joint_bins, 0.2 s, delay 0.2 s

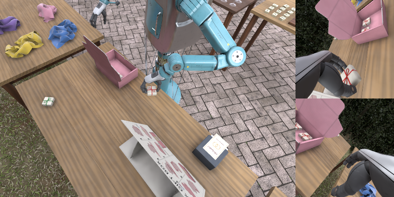R joints 40 77 -64 128 33 -38 44, 413 -265 940, 13 6 -99, 89 43 14, 72, tips 15 3 124, 21 90 126, 4 91 125. L joints -43 44 24 138 41 -55 -2, 289 368 905, 5 14 -99, -94 35 0, 49, tips 15 -11 124, 21 -75 126, 4 -75 126. Torso joints 369. Base. Camera 552 868 1669, -25 -49 -83, -92 38 4

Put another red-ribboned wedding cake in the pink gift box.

128 128 128 128 128 128 128 192 128 128 128 128 128 128 128 128 128 166 134 84 129 124 119 125 91 129 128 128 128 128 128 128 128 128 128 128 128 128
